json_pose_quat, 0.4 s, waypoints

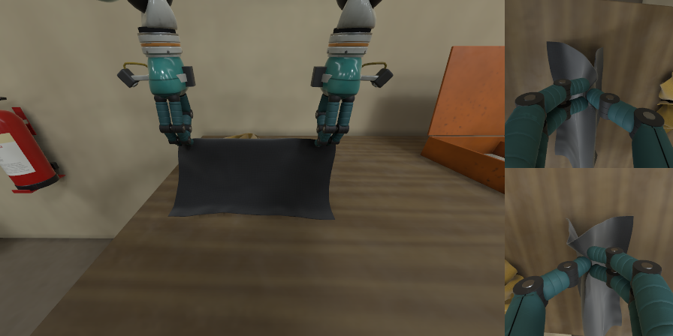R 550 -150 155, 11 0 -99, -99 2 -11, 0, tips 0 -7 142, 12 6 144, -12 8 145. L 552 145 155, 11 -1 -99, 99 0 11, 0, tips 0 6 142, 12 -8 144, -12 -8 144. Base. Head 0 28. Camera 199 0 270, 88 0 -47, 0 -100 0
{"right": {"position": [0.550, -0.150, 0.155], "rotation": [0.042, -0.698, 0.713, -0.038], "gripper": 0.000, "thumb": [0.000, -0.007, 0.142], "index": [0.012, 0.006, 0.144], "middle": [-0.012, 0.008, 0.145]}, "left": {"position": [0.552, 0.145, 0.155], "rotation": [0.044, 0.707, 0.705, 0.036], "gripper": 0.000, "thumb": [0.000, 0.006, 0.142], "index": [0.012, -0.008, 0.144], "middle": [-0.012, -0.008, 0.144]}, "base": [0.000, 0.000, 0.000], "head": [0.001, 0.489]}

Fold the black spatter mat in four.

{"right": {"position": [0.583, -0.149, 0.183], "rotation": [0.062, -0.700, 0.709, -0.058], "thumb": [0.000, 0.009, 0.133], "index": [0.012, -0.007, 0.138], "middle": [-0.012, -0.008, 0.137]}, "left": {"position": [0.584, 0.145, 0.183], "rotation": [0.064, 0.703, 0.706, 0.056], "thumb": [0.000, -0.011, 0.132], "index": [0.012, 0.007, 0.138], "middle": [-0.012, 0.006, 0.138]}}
